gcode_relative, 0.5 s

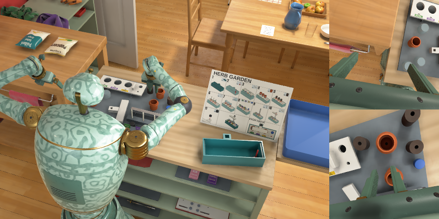R 613 -140 108, 16 0 -99, -4 -100 -1, 28. L 361 331 226, 44 0 -90, 0 -100 0, 110. Base. Camera -709 -620 1391, 67 21 -72, 31 -95 2

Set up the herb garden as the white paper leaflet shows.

T1 G91 G1 X40.9 Y109.6 Z-11.0 A0.0 B0.1 C2.1 S27.8
